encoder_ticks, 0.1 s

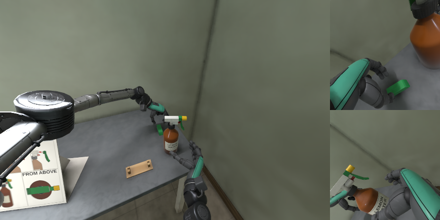R joints -22 10 -33 123 -76 -38 161, 417 -47 974, 82 57 -8, 56 -82 -8, 92, tips 15 -6 124, 21 100 125, 4 101 125, -12 101 122, -28 101 104. L joints 92 21 -111 50 137 -49 -60, 621 78 943, -1 0 -100, -33 94 0, 42, tips 15 -18 124, 24 -75 125, 7 -75 125, -10 -40 66, -21 -39 60. Torso joints 323. Base. Camera 112 6 1396, 81 6 -58, 7 -100 0
1797,2160,1668,3451,1180,1612,3878,92,15,-6,124,21,100,125,4,101,125,-12,101,122,-28,101,104,3091,2285,783,2614,3602,1485,1365,42,15,-18,124,24,-75,125,7,-75,125,-10,-40,66,-21,-39,60,323,0,0,2048

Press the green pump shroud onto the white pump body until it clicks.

1861,2154,1620,3392,1117,1547,3905,92,15,-6,124,21,100,125,4,101,125,-13,101,122,-28,100,104,3080,2279,784,2601,3601,1492,1356,42,15,-17,124,24,-76,125,7,-75,125,-10,-40,66,-21,-39,60,323,0,0,2048
